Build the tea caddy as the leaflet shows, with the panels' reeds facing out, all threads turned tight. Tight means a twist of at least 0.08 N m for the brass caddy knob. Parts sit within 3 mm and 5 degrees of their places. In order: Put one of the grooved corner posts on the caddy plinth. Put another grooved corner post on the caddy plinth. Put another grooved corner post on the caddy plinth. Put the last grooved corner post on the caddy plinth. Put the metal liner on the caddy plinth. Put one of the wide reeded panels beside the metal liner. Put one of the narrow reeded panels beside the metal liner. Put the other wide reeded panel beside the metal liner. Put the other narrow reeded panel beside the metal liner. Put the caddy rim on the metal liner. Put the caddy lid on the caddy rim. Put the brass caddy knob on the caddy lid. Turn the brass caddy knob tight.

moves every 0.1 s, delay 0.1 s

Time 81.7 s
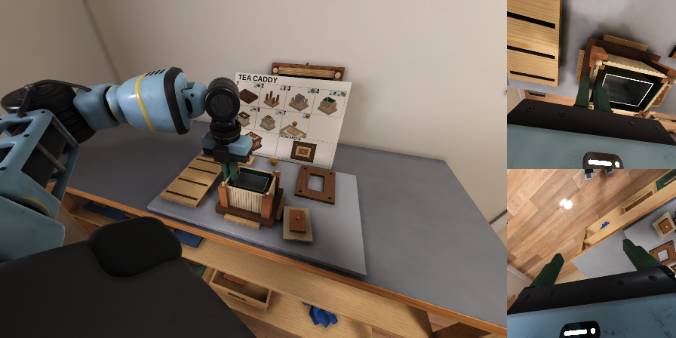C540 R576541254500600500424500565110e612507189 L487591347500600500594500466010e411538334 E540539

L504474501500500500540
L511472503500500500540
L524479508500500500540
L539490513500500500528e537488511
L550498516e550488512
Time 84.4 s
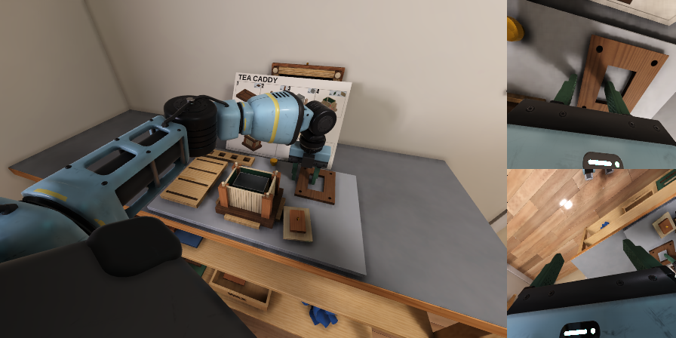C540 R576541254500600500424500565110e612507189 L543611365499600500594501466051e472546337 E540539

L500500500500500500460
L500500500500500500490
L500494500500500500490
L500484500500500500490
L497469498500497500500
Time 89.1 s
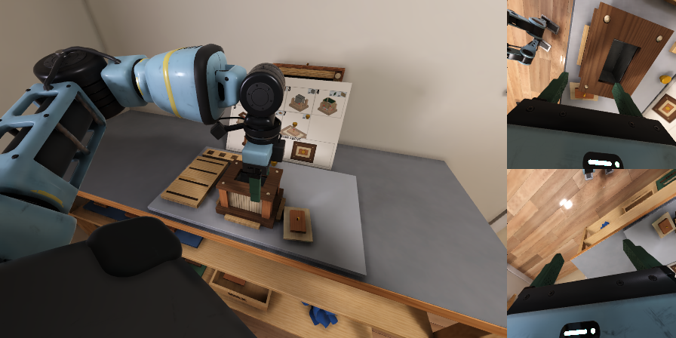C540 R576541254500600500424500565110e613507189 L512582328500600499525501597082e436525339 E540539

L553501485500491500500e555491499
L539508488500493500500
L523517493500496499500
L510531498
L503537500
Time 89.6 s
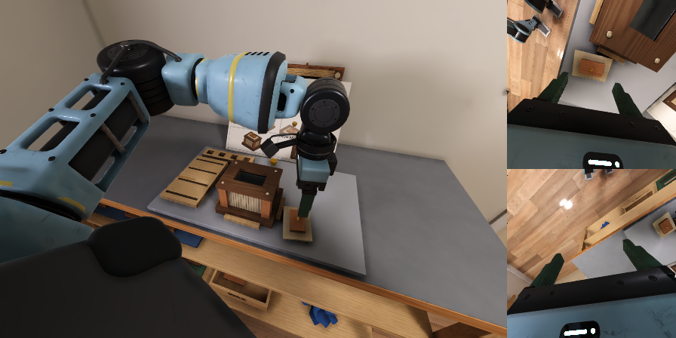C540 R576541254500600500424500565110e612507189 L530590323500600499515501599082e455526339 E540539

L500532500
L499520500
L499509500e500500500
Le501496499
hold
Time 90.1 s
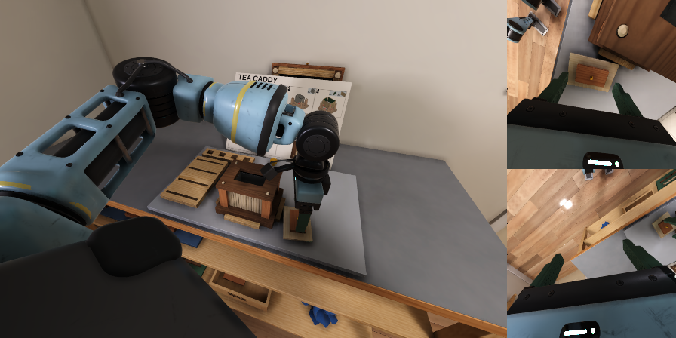C540 R576541254500600500424500565110e612507189 L530600323500600499515501599082e456530339 E540539

L500500500
L500501500
L500506500
L500511501
L500515501
L500516500
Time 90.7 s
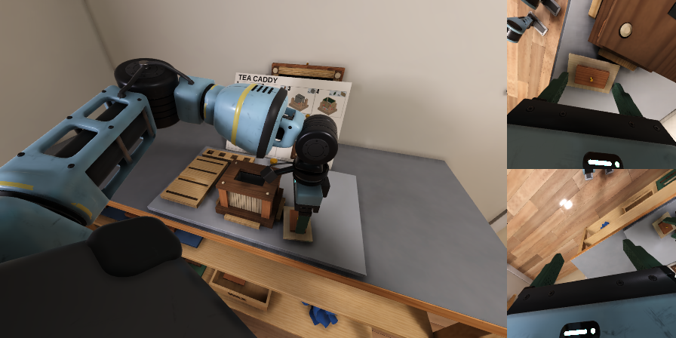C540 R576541254500600500424500565110e612507189 L530603323500600499515501599082e457532340 E540539

L500513500
L500508500500500500460
L500503500500500500460
L500500500500500500460
L500500500500500500460
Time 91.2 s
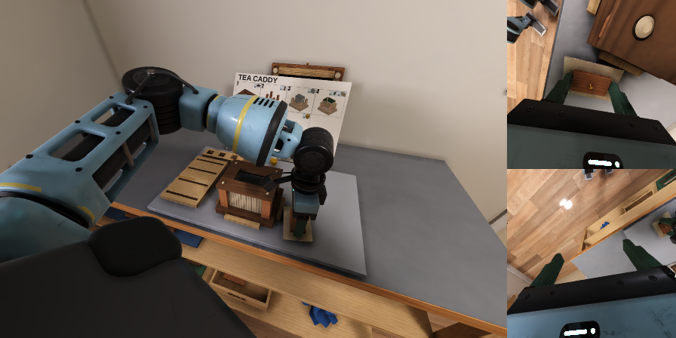C540 R576541254500600500424500565110e612507189 L530608323500600499515501599063e457534340 E540539

L500498500500500500490
L500491500500500500490
L500480500501500500490
L500467500
L500457499e496479496
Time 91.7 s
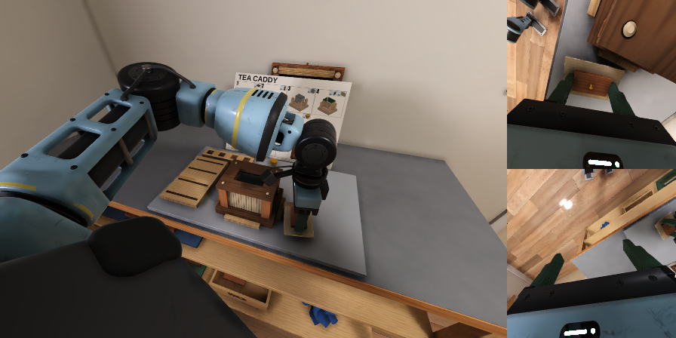C540 R576541254500600500424500565110e612507189 L530600323500600500515500599063e456530339 E540539

L500452500e496477495
L499455501499498500500e496479495
L496466503499494500500
L491478506500488500500
L483490511500478500500
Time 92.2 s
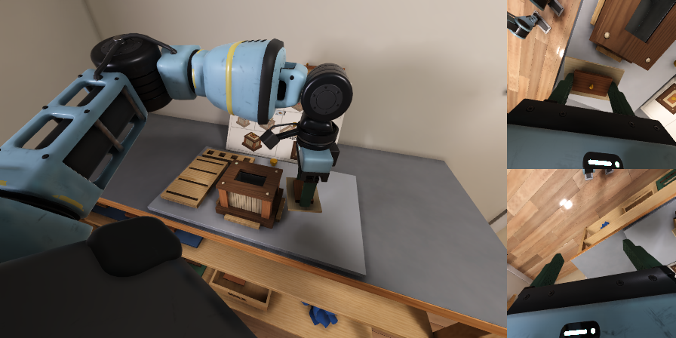C540 R576541254500600500424500565110e612507189 L528579325500600500505500600063e452521338 E540539

L476497515500468500500
L470500519500461500500e469497499
L468500520500459501500
L468500520500458501500
L469500520500458500500
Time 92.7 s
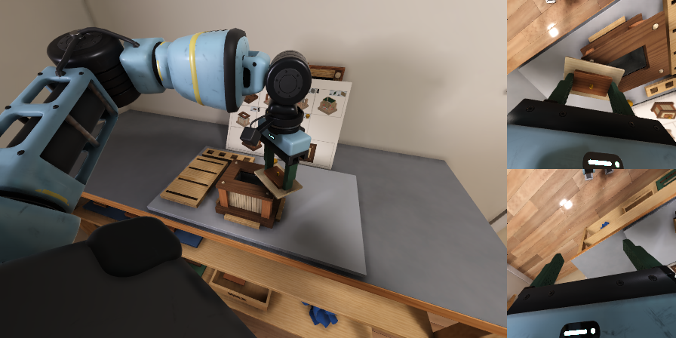C540 R576541254500600500424500565110e612507189 L513578335500600500438500579063e436521337 E540539

L470500519500460500500
L474499517500466500500e475501495
L482499512500476500500
L490501506500485500500
L496506503
